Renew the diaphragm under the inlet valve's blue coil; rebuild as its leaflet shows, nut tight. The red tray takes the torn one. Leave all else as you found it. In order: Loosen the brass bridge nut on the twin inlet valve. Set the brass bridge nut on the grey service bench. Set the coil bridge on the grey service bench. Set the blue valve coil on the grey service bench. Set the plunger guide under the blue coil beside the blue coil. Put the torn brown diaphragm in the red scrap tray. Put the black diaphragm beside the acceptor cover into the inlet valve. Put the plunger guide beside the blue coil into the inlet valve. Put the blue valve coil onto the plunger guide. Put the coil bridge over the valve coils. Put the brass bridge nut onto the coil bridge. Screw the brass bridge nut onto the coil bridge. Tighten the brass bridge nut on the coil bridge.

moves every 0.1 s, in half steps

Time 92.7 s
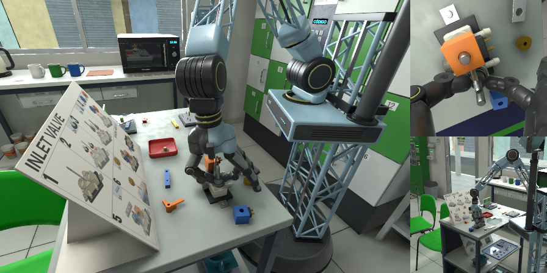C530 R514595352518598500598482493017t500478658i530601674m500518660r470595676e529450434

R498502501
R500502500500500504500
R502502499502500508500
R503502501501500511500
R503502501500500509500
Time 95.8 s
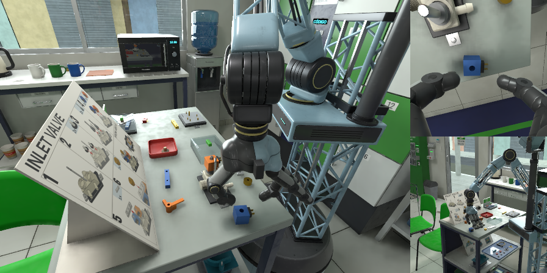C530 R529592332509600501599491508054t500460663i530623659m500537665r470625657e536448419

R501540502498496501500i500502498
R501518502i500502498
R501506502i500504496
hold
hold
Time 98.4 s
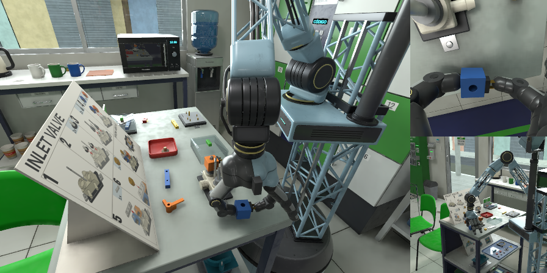C530 R529600332508600501599492509042t500465658i530605672m500530660r470604672e532453415

hold
hold
Ri500497501r500497501
R501496502
R500484500500498500500i500498501r500498501
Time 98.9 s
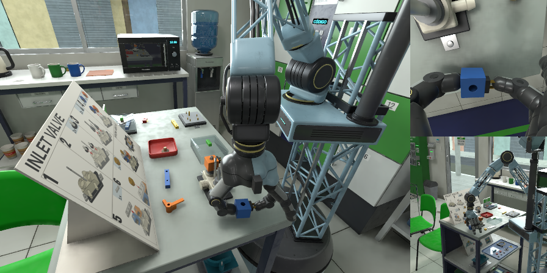C530 R529599332509600501599491510042t500465658i530598675m500530660r470598675e532452416

R498466501500496500500i500496501r500496501
R495442507502490499500
R491428518502484499500
R475436540501482497500e517470552
R462452562501482497500
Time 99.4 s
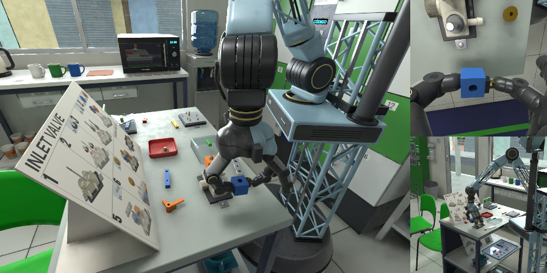C530 R525584338509600502597491522042t500465658i530594676m500530660r470594676e537446425

R454470573501480497500
R456484572503482496500
R465494554504488498500
R479498533502492499500
R490500516
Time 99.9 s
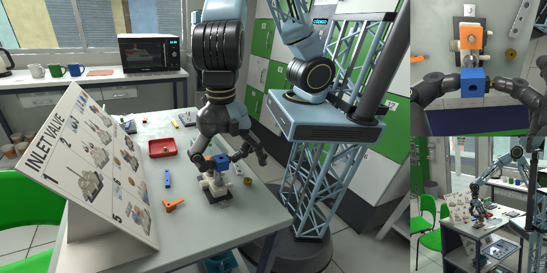C530 R516581352510599504593489534042t500465658i530594676m500530660r470594676e537443438

hold
hold
hold
hold
R500502500
R500504500
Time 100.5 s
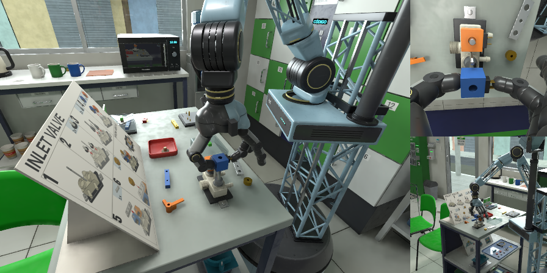C530 R516581353510599505593489534042t500465658i530594676m500530660r470594676e536443438

R500504500
R500502500
R500502500
R500502500
R500502500
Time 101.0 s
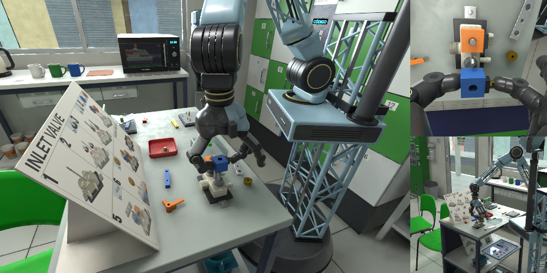C530 R516582353510599505593489534042t500465658i530594676m500530660r470594676e536444437

R500502500
R500506500
R501510502
R501510502
R500510500
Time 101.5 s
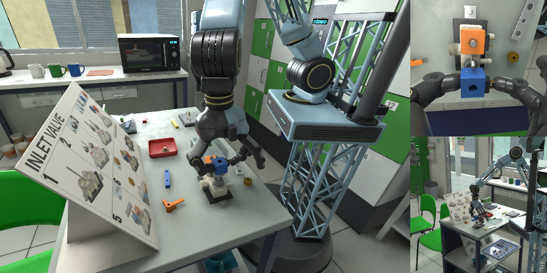C530 R516584353510599505593489534042t500465658i530594676m500530660r470594676e535445437

R500510500
R500512500
R501510502
R501510502
R500510500
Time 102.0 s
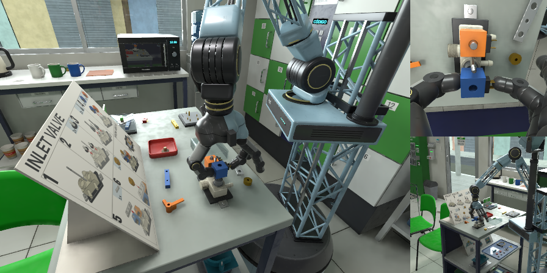C530 R516587353510599505593489534042t500465658i530594676m500530660r470594676e533446436

R500510500
R500510500
R500510500
R500510500
R500510500
